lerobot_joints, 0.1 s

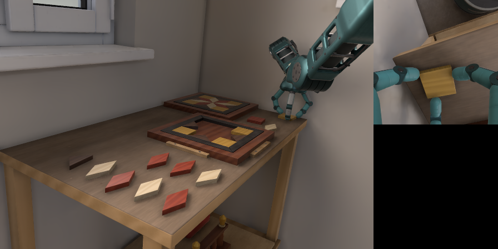R joints 24 43 63 -40 -99 -104, 531 -281 9, 0 0 -100, 33 94 0, 54, tips 0 -37 142, 32 18 142, -29 17 138. Torso joints 611. Base. Camera -275 598 308, 83 -47 -30, -47 -88 8
{"j1.pos": 24.3, "j2.pos": 43.2, "j3.pos": 62.8, "j4.pos": -40.4, "j5.pos": -99.1, "j6.pos": -104.2, "grip.pos": 37, "thumb_x.pos": 0.0, "thumb_y.pos": -36.8, "thumb_z.pos": 142.0, "index_x.pos": 31.7, "index_y.pos": 18.3, "index_z.pos": 142.3, "middle_x.pos": -28.7, "middle_y.pos": 16.6, "middle_z.pos": 137.7, "t1.pos": 611.1, "forward.pos": 0.0, "left.pos": 0.0, "turn_left.pos": 0.0}

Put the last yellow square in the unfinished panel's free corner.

{"j1.pos": 24.3, "j2.pos": 43.2, "j3.pos": 62.7, "j4.pos": -40.4, "j5.pos": -99.1, "j6.pos": -104.2, "grip.pos": 33, "thumb_x.pos": 0.0, "thumb_y.pos": -31.8, "thumb_z.pos": 139.9, "index_x.pos": 26.8, "index_y.pos": 15.3, "index_z.pos": 140.3, "middle_x.pos": -26.5, "middle_y.pos": 15.4, "middle_z.pos": 138.3, "t1.pos": 611.1, "forward.pos": 0.0, "left.pos": 0.0, "turn_left.pos": 0.0}
